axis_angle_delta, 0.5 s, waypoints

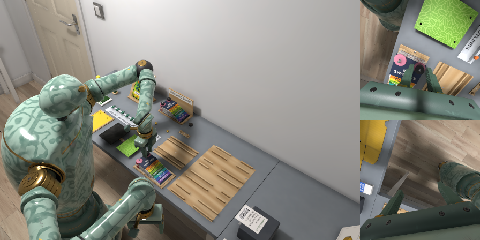R 454 -304 159, 0 -1 -100, -100 -1 0, 88. L 400 126 62, 1 0 -100, 46 89 0, 31. Base. Camera 580 -791 1096, -2 74 -67, 100 3 0

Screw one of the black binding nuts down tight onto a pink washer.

right position: 0.0 0.0 0.0; rotation: -0.64 -0.77 0.04 0.3
left position: 0.0 -0.1 0.0; rotation: 0.01 0.01 1.00 10.1; gripper: 1.3
base: 0.0 0.0 0.0
